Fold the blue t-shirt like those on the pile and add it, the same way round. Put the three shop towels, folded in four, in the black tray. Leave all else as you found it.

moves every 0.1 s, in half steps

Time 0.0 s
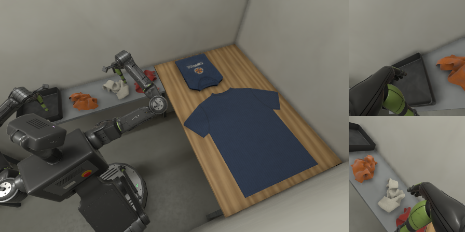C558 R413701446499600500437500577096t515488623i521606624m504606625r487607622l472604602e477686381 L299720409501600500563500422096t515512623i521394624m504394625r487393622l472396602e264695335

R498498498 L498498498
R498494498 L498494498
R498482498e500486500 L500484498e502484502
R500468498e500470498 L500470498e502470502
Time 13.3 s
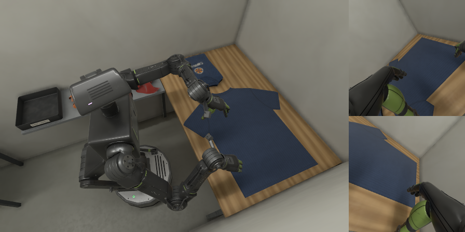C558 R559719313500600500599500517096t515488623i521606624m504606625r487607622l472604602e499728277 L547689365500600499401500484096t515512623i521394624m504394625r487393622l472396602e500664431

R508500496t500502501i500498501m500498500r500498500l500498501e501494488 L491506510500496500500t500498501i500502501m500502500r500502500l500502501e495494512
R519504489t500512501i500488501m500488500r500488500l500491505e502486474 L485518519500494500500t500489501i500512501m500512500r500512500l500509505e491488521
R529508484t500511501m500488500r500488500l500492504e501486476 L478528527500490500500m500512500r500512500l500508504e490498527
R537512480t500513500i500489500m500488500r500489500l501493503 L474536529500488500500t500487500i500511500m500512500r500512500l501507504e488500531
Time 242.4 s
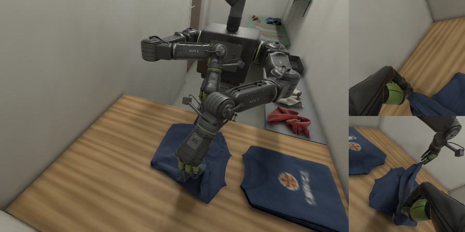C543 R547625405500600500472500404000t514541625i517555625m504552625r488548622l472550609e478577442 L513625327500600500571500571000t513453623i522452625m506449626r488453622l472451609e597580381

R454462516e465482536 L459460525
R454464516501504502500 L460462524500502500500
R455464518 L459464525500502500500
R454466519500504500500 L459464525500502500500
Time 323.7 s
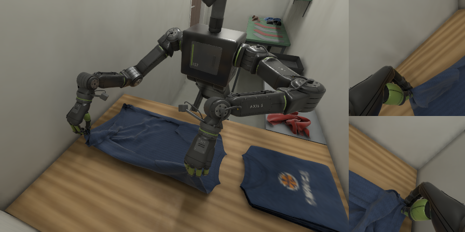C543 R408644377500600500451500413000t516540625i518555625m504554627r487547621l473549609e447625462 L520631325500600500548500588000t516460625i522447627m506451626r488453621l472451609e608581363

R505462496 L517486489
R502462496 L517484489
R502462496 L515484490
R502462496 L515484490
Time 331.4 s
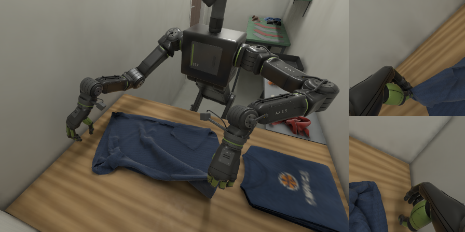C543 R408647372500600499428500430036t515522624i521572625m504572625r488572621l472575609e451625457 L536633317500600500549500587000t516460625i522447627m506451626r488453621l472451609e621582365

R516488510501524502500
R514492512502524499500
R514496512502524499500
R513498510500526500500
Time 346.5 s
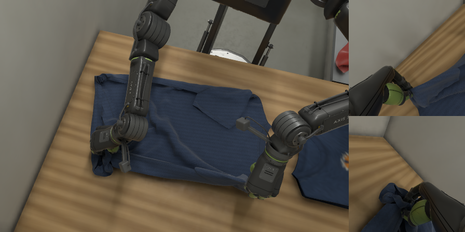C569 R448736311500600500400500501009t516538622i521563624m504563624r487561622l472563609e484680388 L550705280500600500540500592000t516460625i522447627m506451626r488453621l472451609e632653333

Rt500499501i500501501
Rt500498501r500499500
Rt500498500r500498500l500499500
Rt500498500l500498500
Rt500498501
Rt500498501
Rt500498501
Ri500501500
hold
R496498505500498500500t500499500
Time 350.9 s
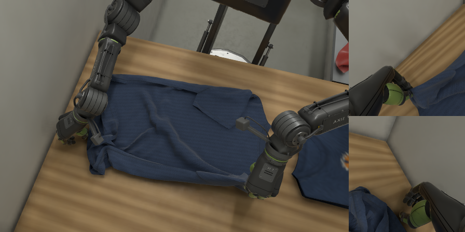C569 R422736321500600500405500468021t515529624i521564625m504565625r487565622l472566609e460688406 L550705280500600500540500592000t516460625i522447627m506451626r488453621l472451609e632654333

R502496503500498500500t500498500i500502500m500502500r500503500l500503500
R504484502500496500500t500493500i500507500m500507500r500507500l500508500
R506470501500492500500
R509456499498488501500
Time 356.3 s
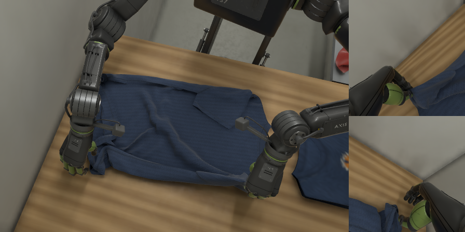C569 R438719299500600500456500410038t515521624i521573625m504573625r487574622l472576609e450685396 L550705280500600500539500592000t516460625i522447627m506451626r488453621l472451609e635653323

R508532495500494500500
R507530496498494501500
R503530498498496501500
R503532501500496500500
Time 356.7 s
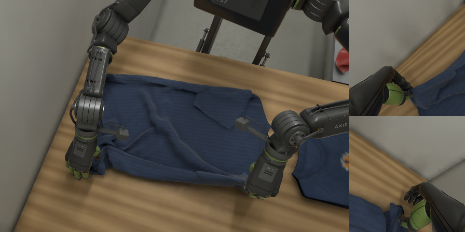C569 R439726297500600500460500409038t515520624i521573625m504573625r487574622l472576609e452688396 L550705280500600500539500592000t516460625i522447627m506451626r488453621l472451609e635653323

R501532502
R499530503
R501524502
R501516502
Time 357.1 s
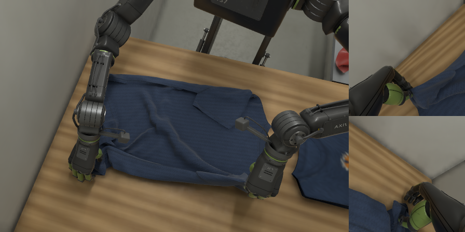C569 R440733297500600500461500408038t515520624i521573625m504573625r487574622l472576609e453690396 L550705280500600500539500592000t516460625i522447627m506451626r488453621l472451609e635653323

R499508503
R499500503
hold
hold
hold
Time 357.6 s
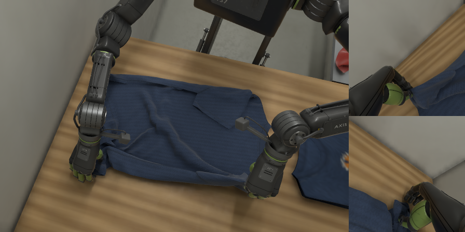C569 R440735297500600500461500408038t515520624i521573625m504573625r487574622l472576609e454691396 L550705280500600500539500592000t516460625i522447627m506451626r488453621l472451609e635653323

R501500502
R501502502497500499500
hold
R499500503
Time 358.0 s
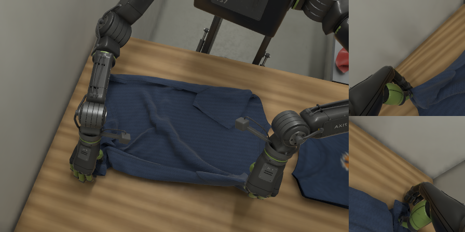C569 R440735297500600499461499408038t515520624i521573625m504573625r487574622l472576609e454691397 L550705280500600500539500592000t516460625i522447627m506451626r488453621l472451609e635653323

hold
hold
Rt500505500i500496500m500496500r500495500l501495500
hold
Rm500496500r500495500l500495500
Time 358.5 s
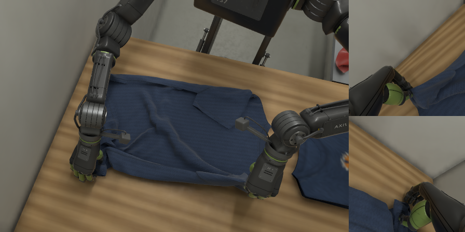C569 R440735297500600499461499408032t515524624i521570625m504570625r487570622l473572609e454691397 L550705280500600500539500592000t516460625i522447627m506451626r488453621l472451609e635653323

Rt500504500i500497500m500496500r500495500l500495500
Ri500497500m500496500r500495500l500495500
Rt500503500i500497500m500496500r500495500l500495500
Rt500504500i500497500m500496500r500495500l500495500
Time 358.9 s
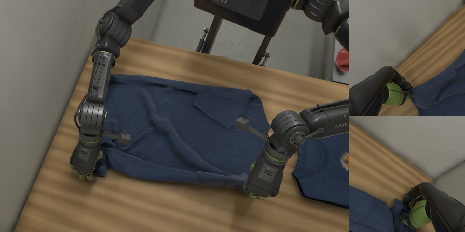C569 R440735297500600499461499408024t515527624i521567625m504566625r487564622l472566609e454691396 L550705280500600500539500592000t516460625i522447627m506451626r488453621l472451609e635653323

Ri500497500m500496500r500495500l500495500
Rt500504500i500497500m500496500r500495500l500495500
Rt500504500i500497500m500496500r500495500l500495500
Rt500504500i500497500m500496500r500495500l500495500
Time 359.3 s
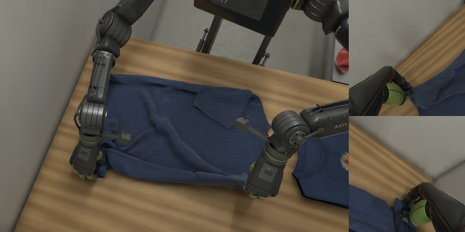C569 R440735297500600499461499408015t515532624i521563625m504561625r487557622l472559609e454691396 L550705280500600500539500592000t516460625i522447627m506451626r488453621l472451609e635653323

Rt500504500i500497500m500496500r500494500l500495500
Rt500504500i500502500m500496500r500494500l500495500
Rt500505500m500496500r500494500l500494500
Rt500505500m500495500r500495500l500494500
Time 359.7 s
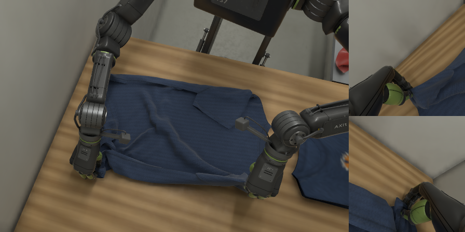C569 R440735297500600499461499408009t515536624i521563625m504556625r487551622l472554609e454691396 L550705280500600500539500592000t516460625i522447627m506451626r488453621l472451609e635653323

Rt500505500m500495500
Rt500506500i500501500m500495500
Rt500506500m500495500
Rt500507499m500494499
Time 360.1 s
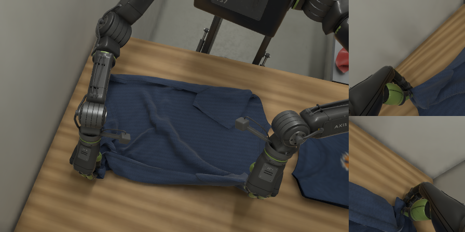C569 R440735297500600499461499408004t515539625i521565625m504552626r487547622l472549609e454691397 L550705280500600500539500592000t516460625i522447627m506451626r488453621l472451609e635653323

Rt500510497i500498500m500496498r500505500l500504500
Rt501522491i499490498m501493496l501505500
Rt503533483i499484495m501489494
Rt503535481i499483494m501487493r500501500
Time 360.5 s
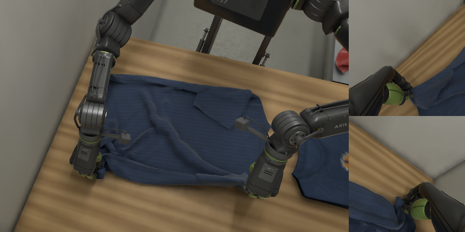C569 R440735297500600499461499408000t518547623i521562625m503551626r487552622l473553609e454691397 L550705280500600500539500592000t516460625i522447627m506451626r488453621l472451609e635653323

hold
Ri500483494r500499500l500499500
Rt502527484
hold
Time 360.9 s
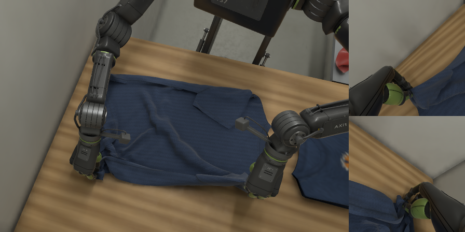C569 R440735297500600499461499408000t518552622i522565625m503544623r487551622l473553609e454691396 L550705280500600500539500592000t516460625i522447627m506451626r488453621l472451609e635653323

hold
hold
Rt503523486
Rm500499500
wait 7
R499492503
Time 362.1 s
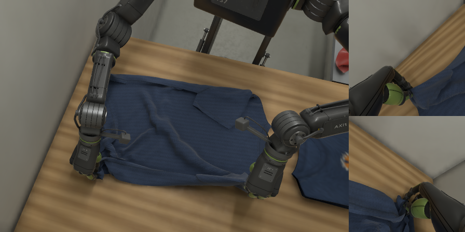C569 R440735297500600499461499408000t516555621i523566626m504540621r487551622l473553609e454691396 L550705280500600500539500592000t516460625i522447627m506451626r488453621l472451609e635653323

R498486504
R496478505
R496476505i497480493
R496472505
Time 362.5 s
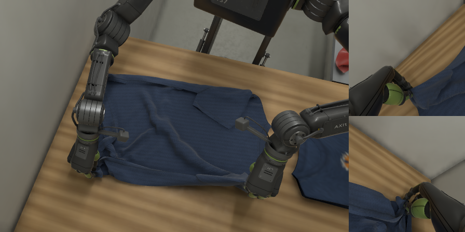C569 R439731297500600499461499408000t516555621i522566626m504540621r487551622l473553609e453690397 L550705280500600500539500592000t516460625i522447627m506451626r488453621l472451609e635653323

R495470508
R492470510503500501500
R492472510t504522487
R493472507
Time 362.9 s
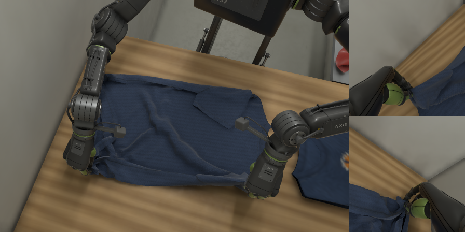C569 R437725299500600500461500408000t516555621i521566626m504541621r487551622l473553609e451688397 L550705280500600500539500592000t516460625i522447627m506451626r488453621l472451609e635653323

R493474507
R490474511
R490474514
R488474515
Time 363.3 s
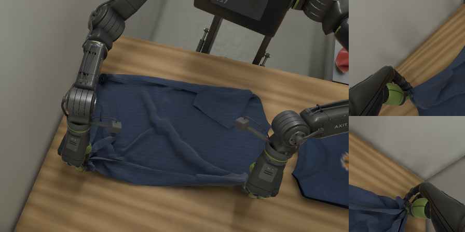C569 R436721300500600500461500408000t516556621i521566626m504541621r487551622l473553609e449686398 L550705280500600500539500592000t516460625i522447627m506451626r488453621l472451609e635653323

R488476515
R487478513
R487480513
R489484512
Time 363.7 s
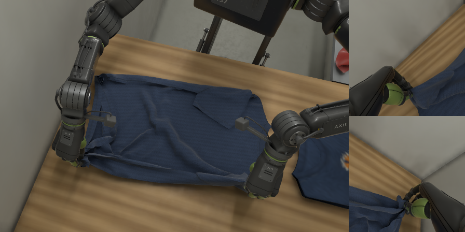C569 R432716303500600500461500408000t516556621i521566626m504541621r487551622l473553609e447685400 L550705280500600500539500592000t516460625i522447627m506451626r488453621l472451609e635653323

R494488509
R497492507
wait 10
Rt504522487
hold
hold
